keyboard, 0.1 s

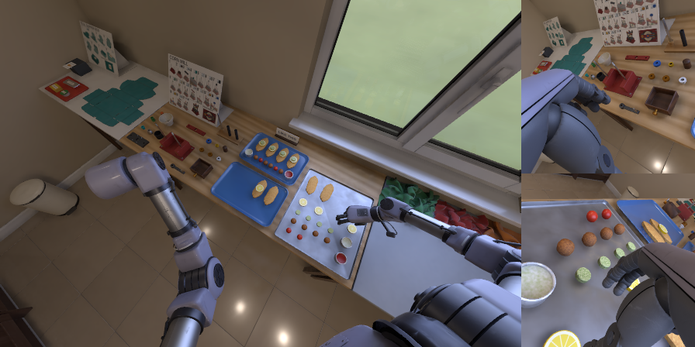R 422 849 196, 0 100 1, -99 0 16, 66, tips 15 6 125, 24 87 125, 5 88 125, -11 40 66, -27 38 59. L -340 523 270, 0 100 0, 42 0 -91, 96, tips 15 12 123, 26 -105 124, 5 -106 125, -16 -106 122, -40 -102 103. Base. Camera 913, 0 88 48, 100 0 0

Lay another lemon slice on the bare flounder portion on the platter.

R> d10 f2 s4
